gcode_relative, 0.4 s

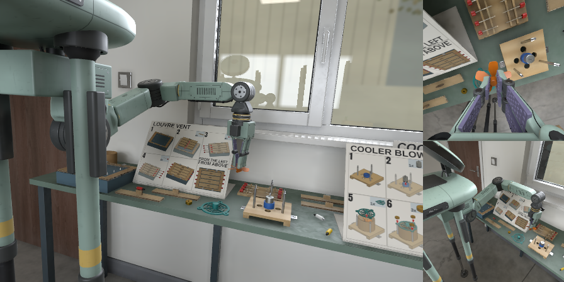R 563 -364 901, 4 -1 -100, -33 -94 -1, 12. Base. Camera -302 -538 1114, 94 30 -16, 32 -95 6

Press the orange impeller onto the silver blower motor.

G91 G1 X-5.1 Y-93.1 Z-14.4 A0.6 B1.9 C-0.4 S7.1
